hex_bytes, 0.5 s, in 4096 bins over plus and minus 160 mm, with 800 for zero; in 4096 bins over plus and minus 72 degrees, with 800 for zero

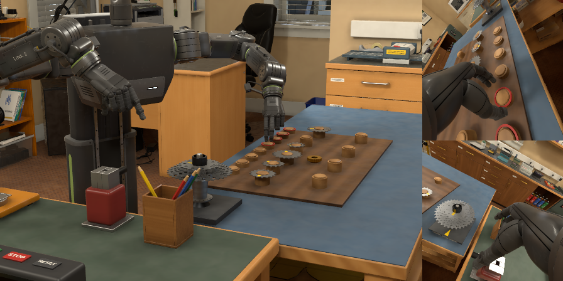R -190 309 1379, 15 96 26, 87 0 -49, 60, tips 13 -10 103, 13 89 104, 5 37 62, -8 34 55, -18 33 50. L 171 509 1952, -1 100 0, 4 0 100, 52, tips 12 -7 104, 20 -72 105, 5 -71 105, -8 -34 55, -18 -33 50. Base. Camera 557, 0 26 97, 100 1 0

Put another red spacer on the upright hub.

7FF7FB8008008008004138008008008008008008008008008008008008008008007FE7F087D7FD7FA80059C800800800800800800800800800800800800800800800800800800
